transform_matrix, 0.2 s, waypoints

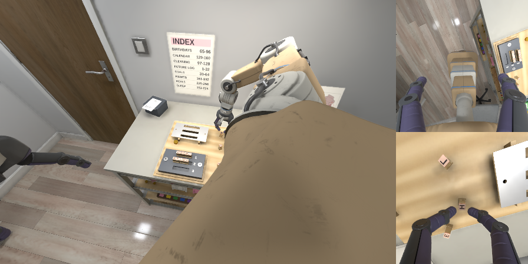R 203 -610 67, 0 0 -100, 100 -3 0, 20, tips 0 -18 146, 0 18 147. L 347 -2 409, 0 0 -100, 0 -100 0, 126, tips 0 75 146, 0 -74 147. Base. Head -60 50. Camera 53 -71 698, 32 -56 -77, -87 -50 0
right matrix: 0.025 1.000 -0.001 0.203 1.000 -0.025 -0.001 -0.610 -0.001 -0.001 -1.000 0.067; gripper: 0.020; thumb: 0.000 -0.018 0.146; index: 0.000 0.018 0.147
left matrix: 1.000 0.000 -0.002 0.347 0.000 -1.000 0.001 -0.002 -0.002 -0.001 -1.000 0.409; gripper: 0.126; thumb: 0.000 0.075 0.146; index: 0.000 -0.074 0.147
base: 0.000 0.000 0.000
head: -1.047 0.871

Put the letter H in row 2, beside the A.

right matrix: 0.024 1.000 -0.001 0.203 1.000 -0.024 -0.001 -0.611 -0.001 -0.001 -1.000 0.063
left matrix: 1.000 0.000 -0.001 0.347 0.000 -1.000 0.002 -0.002 -0.001 -0.002 -1.000 0.409
head: -1.045 0.871
